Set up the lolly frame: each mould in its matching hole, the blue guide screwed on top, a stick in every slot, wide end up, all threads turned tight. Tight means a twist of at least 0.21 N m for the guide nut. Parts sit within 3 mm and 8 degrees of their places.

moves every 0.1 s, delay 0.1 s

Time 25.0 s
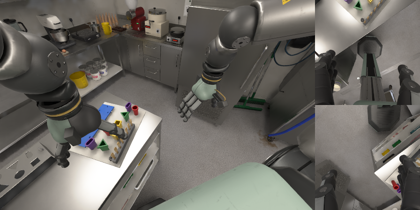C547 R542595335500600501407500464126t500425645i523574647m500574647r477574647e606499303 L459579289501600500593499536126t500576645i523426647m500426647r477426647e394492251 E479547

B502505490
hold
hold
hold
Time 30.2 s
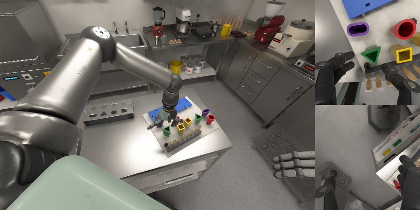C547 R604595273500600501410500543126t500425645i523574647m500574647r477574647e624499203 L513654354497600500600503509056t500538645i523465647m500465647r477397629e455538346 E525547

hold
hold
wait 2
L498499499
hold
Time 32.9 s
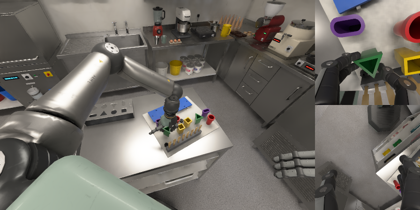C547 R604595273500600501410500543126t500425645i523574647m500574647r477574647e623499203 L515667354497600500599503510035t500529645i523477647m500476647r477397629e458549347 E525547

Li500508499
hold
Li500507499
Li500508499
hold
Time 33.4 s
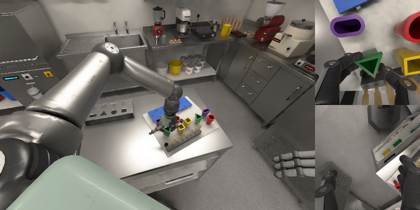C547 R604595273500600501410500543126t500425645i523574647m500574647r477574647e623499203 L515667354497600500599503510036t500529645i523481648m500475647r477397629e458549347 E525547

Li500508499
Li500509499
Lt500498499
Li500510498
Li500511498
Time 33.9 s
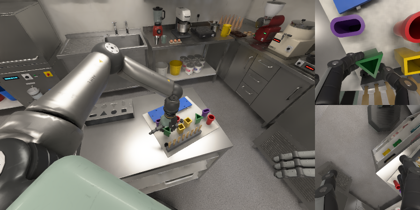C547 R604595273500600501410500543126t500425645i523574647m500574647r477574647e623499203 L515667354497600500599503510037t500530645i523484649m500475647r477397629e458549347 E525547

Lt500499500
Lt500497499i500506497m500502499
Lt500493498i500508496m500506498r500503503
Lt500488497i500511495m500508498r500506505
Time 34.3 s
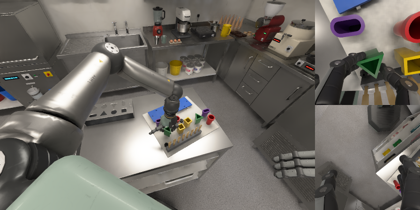C547 R604595273500600501410500543126t500425645i523574647m500574647r477574647e623499203 L515667354497600500599503510038t500532645i523488648m500476647r477397629e458549347 E525547

Lt500486497i500512495m500508498r500506505
Lt500489498i500511496m500506499r500506505
Lt500491498i500510496m500504499r500506505
Lr500506505
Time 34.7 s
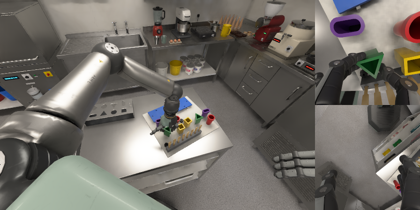C547 R604595273500600501410500543126t500425645i523574647m500574647r477574647e623499203 L515667354497600500599503510035t500530645i523488648m500477646r477404635e458549347 E525547

Lr500507505
L499497499
L498488500
L496476501500499500500r500503502
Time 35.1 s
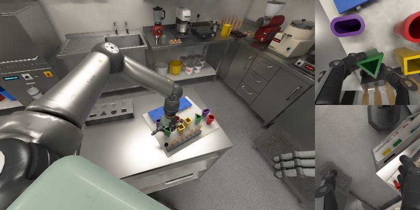C547 R604595273500600501410500543126t500425645i523574647m500574647r477574647e623499203 L515665354497600500599503510036t500530645i523488648m500477646r477411640e458548347 E525547

L489466505500495500500r500504502
L481461510500490500500
L469465516500484500500
L459472522500479500500t500490498m500506499r500503502
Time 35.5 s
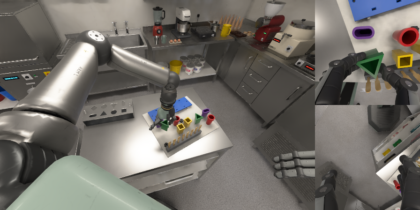C547 R603595273500600501410500543126t500425645i523574647m500574647r477574647e623499203 L507650359497600500597503524036t500530645i523488648m500477646r477415642e446539346 E525547

L451481527500474499500t500491498m500505499r500504502
L447488530501471499500e458498494
L443494532500469500500r500501501e459500492
L443497532500468500500r500502501e463503491
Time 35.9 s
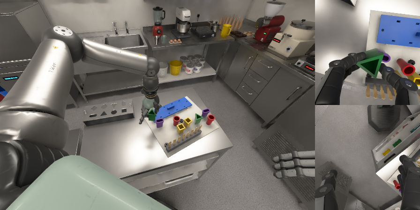C547 R604595273500600501410500543126t500425645i523574647m500574647r477574647e624499203 L488644370499600499582502558035t500530645i523488648m500477646r477419644e431538344 E525547

L444499531500469500500
L445499531500470501500r500499499
L444500531500469501500r500499499
L444500531500469500500i500509496r500500499
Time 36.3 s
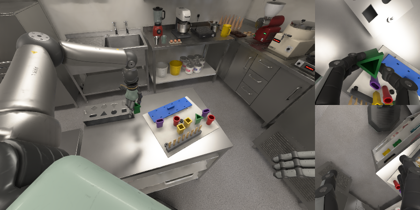C547 R604595273500600501410500543126t500425645i523574647m500574647r477574647e624499203 L463644384499600498546502589035t500530645i523488648m500477646r477419644e416540340 E525547

L444499531500469501500
L444499531500469501500r500503501e497504499
L448500530500471501500
L452500528501473501500
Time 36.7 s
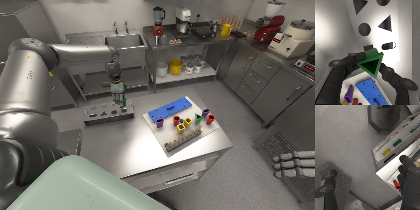C547 R604595273501600501410500543126t500425645i523574647m500574647r477574647e624499203 L436644400501600497495503600035t500530645i523488648m500477646r477421644e411544338 E525547

L460503522501478501500
L469505517500483501500
L482507510500489500500
L492508503501495500500i500509497
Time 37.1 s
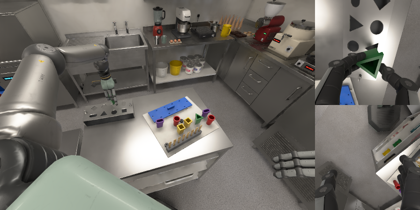C547 R604595273501600501410500543126t500425645i523574647m500574647r477574647e624499203 L422646408501600496470504595035t500530645i523488648m500477646r477422645e414548340 E525547

L497505500
L500501498
L501499498
hold
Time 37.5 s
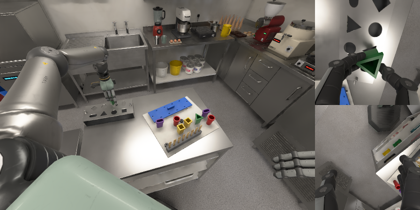C547 R604595273501600501410500543126t500425645i523574647m500574647r477574647e624499203 L421649409501600497468503595035t500530645i523487648m500477646r477422645e415550340 E525547

L501500499
L502504499500499500500
L502509500499498500500
L501513500
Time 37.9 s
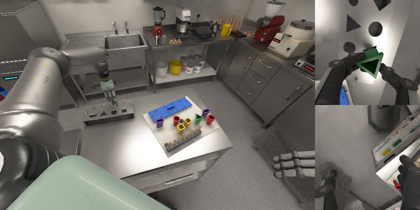C547 R604595273501600501410500543126t500425645i523574647m500574647r477574647e624499203 L421650409501600497467503594035t500530645i523487648m500477646r477422645e415550340 E525547

L501517499
L501523498
L500527498
L499523498
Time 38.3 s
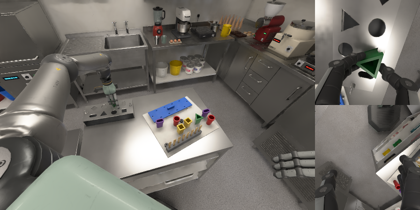C547 R604595273501600501410500543126t500425645i523574647m500574647r477574647e624499203 L422660409501600496466504594035t500530645i523487648m500477646r477422645e419556342 E525547

L500515498
L500507498
hold
hold
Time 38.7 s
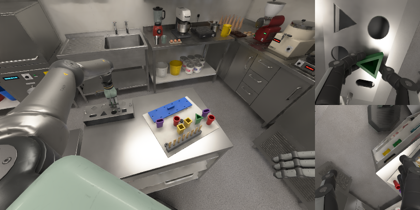C547 R604595273501600501410500543126t500425645i523574647m500574647r477574647e624499203 L422666409501600496466504594035t500530645i523487648m500477646r477422645e422561342 E525547

hold
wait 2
L501498498
L502498498
hold
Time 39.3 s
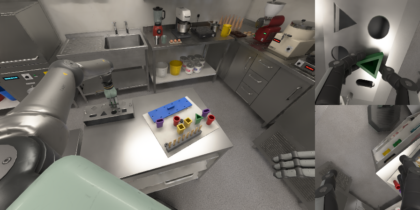C547 R604595273501600501410500543126t500425645i523574647m500574647r477574647e624499203 L422666409501600496466504594035t500530645i523487648m500477646r477422645e422561342 E525547

hold
Lt500493499i500507498m500504499
Lt500498500i500502500m500501500
Lt500501500i500499500m500499500
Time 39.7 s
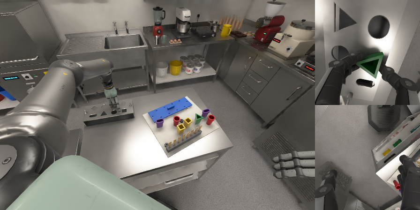C547 R604595273501600501410500543126t500425645i523574647m500574647r477574647e624499203 L422666409501600496466504594036t500531645i523487648m500477646r477422645e422561342 E525547

hold
Lt500501500m500499500
Li500499500m500499500
Lt500503500i500496500m500496500
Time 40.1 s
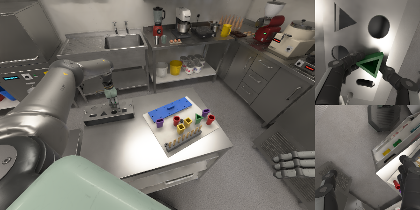C547 R604595273501600501410500543126t500425645i523574647m500574647r477574647e624499203 L422666409501600496466504594039t500532645i523486648m500476647r477422645e422561342 E525547

Lt500507500i500491499m500492500r500492496
Lt500509499i500485498m500489499r500484491
Lt500506499i500485498m500493499r500483490
L500499498t500502500i500488499m500498500r500485490
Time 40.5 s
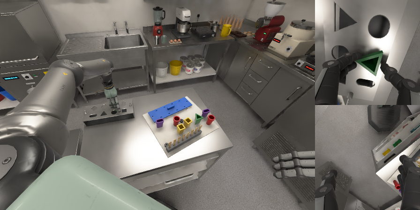C547 R604595273501600501410500543126t500425645i523574647m500574647r477574647e624499203 L422666409501600496466504594055t500539645i523474646m500467646r477409638e422561342 E525547

Lt500499500i500493500r500490492
Lt500497500r500493494
Lt500497500
Lt500497500r500497498
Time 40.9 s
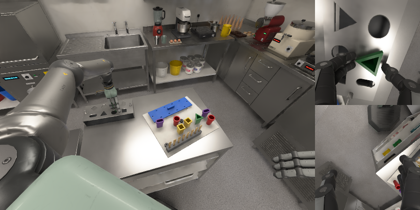C547 R604595273501600501410500543126t500425645i523574647m500574647r477574647e624499203 L422666409501600496466504594054t500538645i523468646m500467647r477400631e422561342 E525547

Lt500497500
Lt500497500
hold
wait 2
L500487498
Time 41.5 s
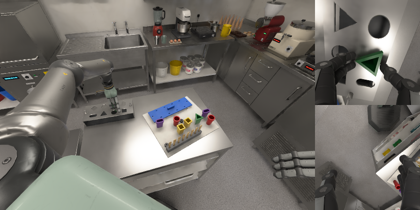C547 R604595273501600501410500543126t500425645i523574647m500574647r477574647e624499203 L422666409501600496466504594050t500535645i523468646m500467647r477397629e422561342 E525547

L502475497501500499500
L510473494
L519477491
L520486492
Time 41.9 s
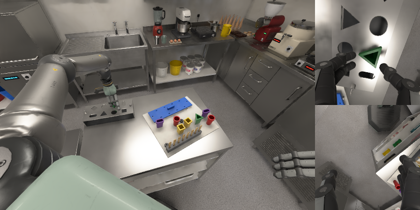C547 R604595273501600501410500543126t500425645i523574647m500574647r477574647e624499203 L425657408502600497466503594050t500535645i523468646m500467647r477397629e416554341 E525547

L515495494
L509499497
L503499498
hold
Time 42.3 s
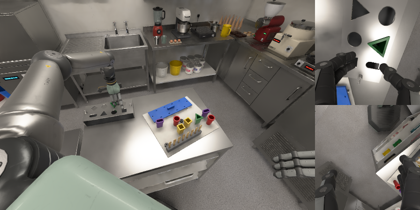C547 R604595273500600501410500543126t500425645i523574647m500574647r477574647e624499204 L430655406502600497466503594050t500535645i523468646m500467647r477397629e415553341 E525547

hold
hold
hold
Lt500501501i500496501m500498501
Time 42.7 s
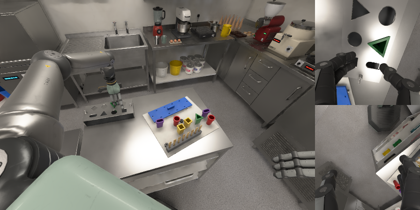C547 R604595273501600501410500543126t500425645i523574647m500574647r477574647e624499203 L430655406502600497466504594050t500535645i523468646m500467647r477397629e415553341 E525547

Lt500512504i500482502m500488503
Lt500523504i500459500m500474503
Lt500533501i500446490m500465500
Lt500530498i500453485m500470497
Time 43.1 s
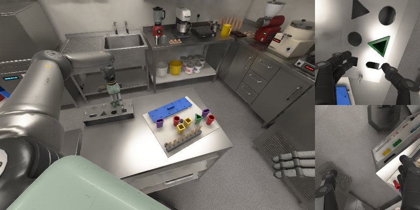C547 R604595273501600501410500543126t500425645i523574647m500574647r477574647e624499203 L430655406502600497466504594070t500544648i523451649m500456650r477397629e415553340 E525547

Li500468483
Lt500513496i500484490
Li500490492m500497499
hold
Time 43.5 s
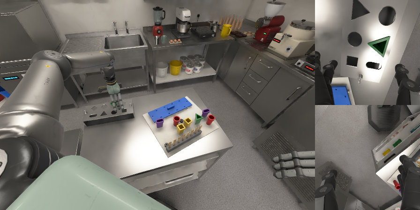C547 R604595273501600501410500543126t500425645i523574647m500574647r477574647e624499203 L430655406502600497466504594126t500572647i523402633m500427647r477397629e415553341 E525547

L504495497t500499499i500498498m500503500
L510488495500502500500t500494500m500507500
L524485491500505500500t500491500m500510500
L542489486500509500500t500489500m500510500
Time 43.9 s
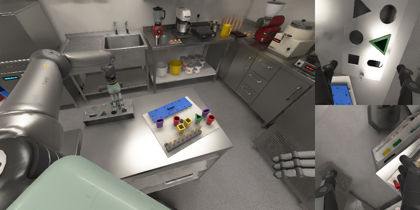C547 R604595273501600501410500543126t500425645i523574647m500574647r477574647e624499203 L432653405502600497467504594124t500572645i523399631m500430647r477397629e415551340 E525547

L554494482501512501500t500490499m500511499
L560497480501513501500t500492499m500511499
L560498480500513500500t500494500m500511500
L562499480499514500500t500494500m500510500
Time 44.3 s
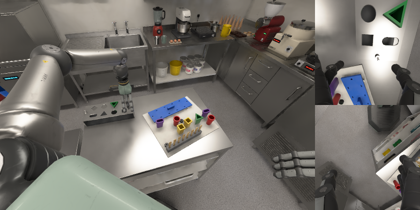C547 R604595273501600501410500543126t500425645i523574647m500574647r477574647e624499204 L454650399501600498483502598099t500561645i523400631m500444647r477397629e418549342 E525547

L561500480500514500500t500493500m500511500
L561499480500513500500t500492500m500511500
L561499480500513500500t500491500m500505500
L561499481500514500500t500491500m500505500
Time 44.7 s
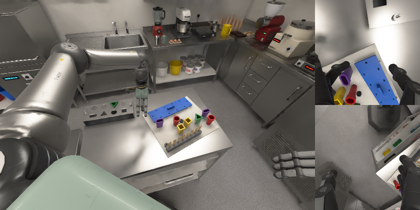C547 R604595273501600501410500543126t500425645i523574647m500574647r477574647e624499203 L485650390500600497506503600078t500553645i523400631m500457647r477397629e436549346 E525547

L560500480500514500500t500491500m500504500
L560499481500513500500t500491500e551499501
L558500481500513500500t500502500
L555501482500512500500t500499500i500499499m500508499r500501501
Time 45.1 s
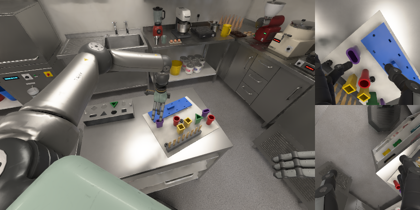C547 R604595273501600501410500543126t500425645i523574647m500574647r477574647e624499203 L508650383499600497524503597066t500545645i523400631m500461647r477397629e452549347 E525547

L547505484500510500500t500499500i500498498m500501500r500500499
L537510488500508500500t500496499m500499500
L523513492500506499500t500496500r500499499
L509512496t500500499i500497497m500499500r500498498
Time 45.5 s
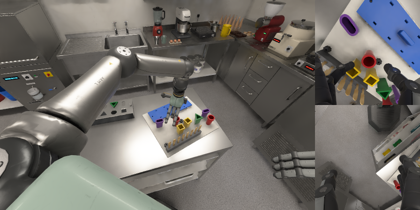C547 R603596273500600501410500543126t500425645i523574647m500574647r477574647e623499204 L529653376498600497539504592062t500544645i523400632m500464646r477399631e471552344 E525547

L500509499t500497500i500498498m500507500r500498498
Lt500499500i500497497m500499500r500497497
Lt500498500m500501500r500497497
Lt500498500m500496500
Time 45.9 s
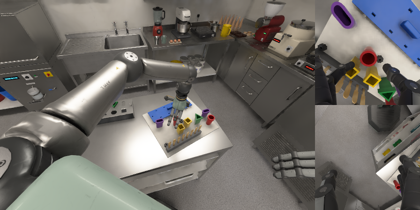C547 R603595273500600501410500543126t500425645i523574647m500574647r477574647e624499203 L532657375499600497541503591058t500542645i523401633m500466646r477401632e474555343 E525547

hold
hold
hold
L497500500
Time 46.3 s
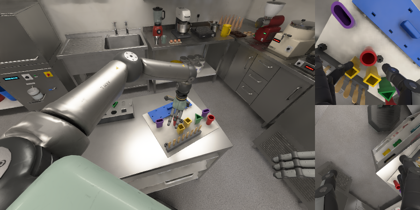C547 R603596273500600501410500543126t500425645i523574647m500574647r477574647e623499203 L532657375499600497541503591060t500540645i523401632m500462646r477401632e474555343 E525547

hold
hold
hold
L498506498t500498500m500503500
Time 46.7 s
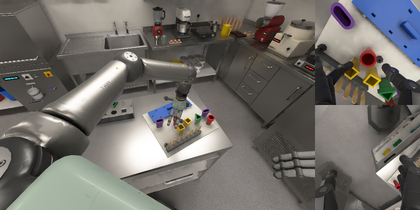C547 R604595273500600501410500543126t500425645i523574647m500574647r477574647e624499203 L532657376499600497541503591060t500540645i523401632m500462646r477401632e474555343 E525547

L498514498t500495499i500498498m500508499r500498498
L499518499t500497500i500496497m500503500r500497497
L499518500t500495500m500503500
L498515499t500497500m500503500
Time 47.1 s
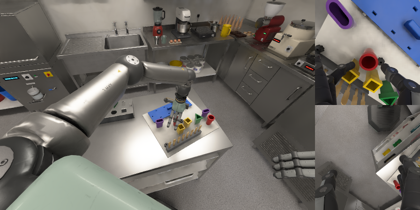C547 R604595273500600501410500543126t500425645i523574647m500574647r477574647e624499203 L532662376499600497541503591052t500537644i523401633m500467646r477402633e475558343 E525547

L498509499t500493499i500501500m500510498r500498498
L499504499t500498500i500499499m500501500r500496496
Lr500497498
Lt500501501r500495495
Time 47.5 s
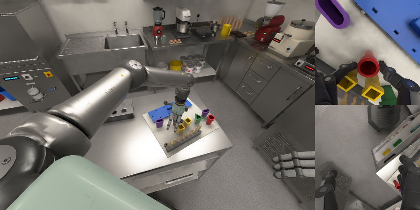C547 R603596273500600501410500543126t500425645i523574647m500574647r477574647e624499203 L532667375499600497541503591043t500533644i523399631m500472645r477403634e476561342 E525547

Lt500499501m500501501
Lt500496500m500504500r500497497
Lt500495500
Lt500495500m500505500
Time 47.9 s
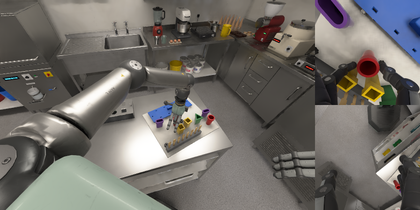C547 R604596273500600501410500543126t500425645i523574647m500574647r477574647e624499203 L532667375499600497541503591045t500533645i523397629m500470647r477398630e476561342 E525547

Lt500498500m500503500
Lt500495499i500503503m500510498r500503503
Lt500491497i500506505m500516495r500506505
Lt500489497i500506505m500517495r500506505
Lt500488497i500506505m500517495r500506505
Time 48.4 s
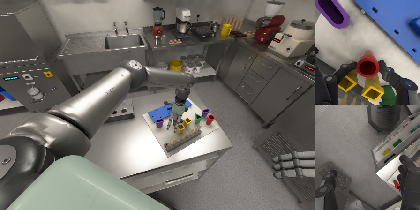C547 R604596273500600501410500543126t500425645i523574647m500574647r477574647e624499203 L532667375499600497541503591040t500530645i523401632m500473646r477401632e476561342 E525547

Li500506505r500506505
Li500506505r500507505
Li500507505r500507505
Lr500507504
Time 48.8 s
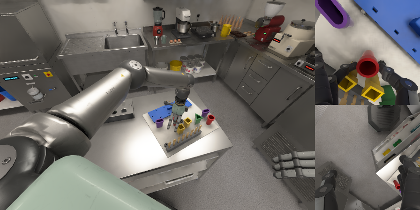C547 R603596273500600501410500543126t500425645i523574647m500574647r477574647e624499203 L532667375499600497541503591039t500530645i523407637m500473646r477408638e476561342 E525547

L498497499r500507504
L497488500i500502501r500506503
L495478501i500502501r500506503
L487469502500497500500i500503502r500506503
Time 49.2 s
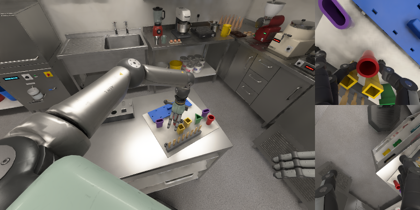C547 R603596273500600501410500543126t500425645i523574647m500574647r477574647e623499203 L531664376499600497541503591039t500530645i523412640m500473646r477416642e475560342 E525547

L476464504500494500500i500504502r500505503
L464468507500491500500
L453476510500488500500
L444484512500486500500i500502501r500501500e453487505
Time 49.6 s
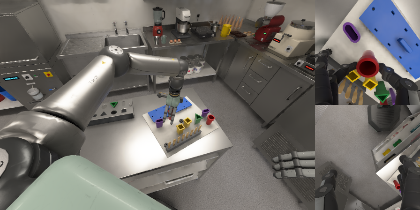C547 R603596273500600501410500543126t500425645i523574647m500574647r477574647e623499203 L517650379499600498529502596039t500530645i523417643m500473646r477421645e458550347 E525547

L440490513500485500500i500503501r500500499
L439495513499485500500
L439498513499484500500i500503501r500501500
L440499512500484500500i500503501
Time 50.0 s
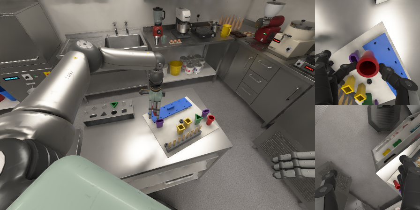C547 R604596273500600501410500543126t500425645i523574647m500574647r477574647e624499203 L494647385500600497509503600039t500530645i523419644m500473646r477422644e441548347 E525547

L439499512500484501500
L439499513500484501500
L440499513500485500500
L440499513500485500500
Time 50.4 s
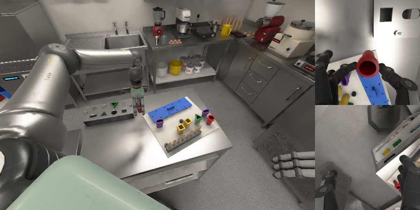C547 R604596273500600501410500543126t500425645i523574647m500574647r477574647e624499204 L468647391500600497484503599039t500530645i523422645m500473646r477422645e422549343 E525547

L440499513500484501500
L439499513500483501500e478500491
L439499513501484500500e481499490
Re499501502 L440498513501484500500
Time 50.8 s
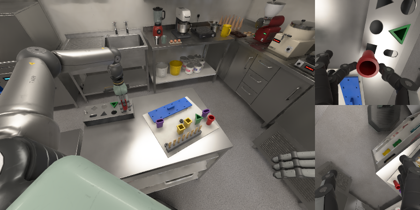C547 R604595273500600501410500543126t500425645i523574647m500574647r477574647e624499203 L441647397501600497461503592039t500530645i523422645m500473646r477422645e410549338 E525547

L441498512500484501500
L444499512500485501500
L449501510500487500500
L458500509500489500500
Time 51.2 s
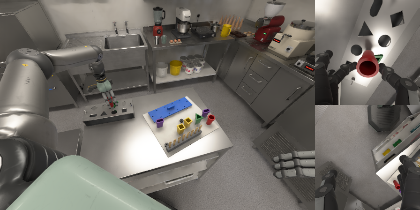C547 R604595273501600501410500543126t500425645i523574647m500574647r477574647e624499203 L416647403501600497441503580039t500530645i523422645m500473646r477422645e405549335 E525547

L468502507500491501500
L480504504501494501500
L490506500
L497503499
